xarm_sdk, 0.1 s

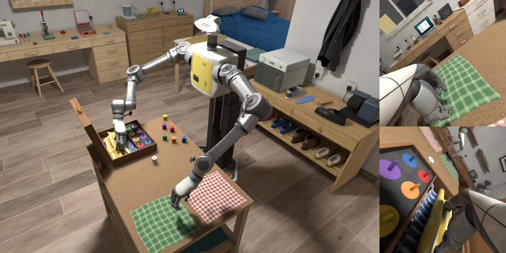R 725 -7 52, 35 1 -94, 11 99 5, 104, tips 9 -10 133, 25 112 135, 7 112 135, -11 113 131. L 643 576 74, 2 0 -100, -100 1 -2, 36, tips 14 -25 134, 25 -77 135, 7 -77 136, -12 -78 131. Base. Camera 1041 1199 1054, -46 -66 -59, -83 56 2
right.set_servo_cartesian([725.4, -6.9, 51.5, 176.9, 20.1, 172.4])
right.set_gripper_position(850)
right.move_thumb(8.7, -10.2, 133.0)
right.move_index(25.1, 112.5, 134.7)
right.move_middle(6.6, 112.5, 135.2)
right.move_ring(-11.5, 113.0, 131.3)
left.set_servo_cartesian([642.5, 575.6, 73.9, -179.1, 0.0, -90.3])
left.set_gripper_position(299)
left.move_thumb(14.3, -24.6, 134.4)
left.move_index(24.6, -77.1, 135.2)
left.move_middle(6.6, -77.3, 135.7)
left.move_ring(-11.6, -78.0, 131.4)
base.move(0.0, 0.0, 0.0)

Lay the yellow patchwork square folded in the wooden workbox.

right.set_servo_cartesian([716.6, -7.1, 49.5, 176.9, 20.1, 172.4])
right.move_thumb(9.2, -9.8, 133.1)
right.move_index(25.0, 112.2, 134.4)
right.move_middle(6.5, 112.6, 135.2)
right.move_ring(-11.5, 113.2, 131.3)
left.set_servo_cartesian([642.4, 575.3, 74.2, -179.1, 0.1, -90.3])
left.move_thumb(14.2, -25.2, 134.4)
left.move_index(24.6, -76.5, 135.4)
left.move_middle(6.6, -76.9, 135.7)
left.move_ring(-11.6, -77.2, 131.4)
